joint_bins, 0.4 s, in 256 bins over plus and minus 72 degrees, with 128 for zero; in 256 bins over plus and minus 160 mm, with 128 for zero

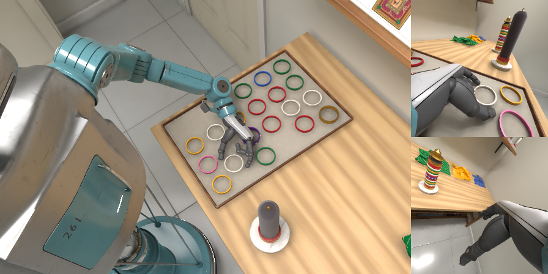R joints 42 48 -26 103 49 -81 20, 526 -316 306, 0 0 -100, 99 15 0, 96, tips 15 -12 123, 21 106 124, 4 106 125. L joints -20 35 6 69 122 -56 -50, 267 347 16, 2 -80 -60, -100 -2 0, 48, tips 17 -4 124, 16 -89 125, 6 -44 74. Torso joints 437. Base. Camera 536 -84 1119, -31 38 -87, 91 38 -15

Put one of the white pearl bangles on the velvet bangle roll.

128 128 128 128 128 128 128 255 128 128 128 128 128 128 128 128 128 128 128 128 128 128 128 128 79 128 118 128 128 138 128 128 128 128 128 128 128 128
